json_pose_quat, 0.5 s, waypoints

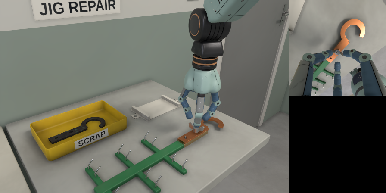R 417 -99 885, 0 0 -100, -96 -28 0, 33, tips 0 -24 146, 21 12 146, -22 12 146. Base. Camera 26 314 1225, 76 -47 -45, -52 -85 0
{"arm": {"position": [0.417, -0.099, 0.885], "rotation": [0.001, -0.801, 0.599, 0.000], "gripper": 0.033, "thumb": [0.000, -0.024, 0.146], "index": [0.021, 0.012, 0.146], "middle": [-0.022, 0.012, 0.146]}, "base": [0.000, 0.000, 0.000]}

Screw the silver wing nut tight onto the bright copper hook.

{"arm": {"rotation": [0.000, -0.991, 0.132, 0.000], "gripper": 0.034, "index": [0.021, 0.013, 0.146]}}
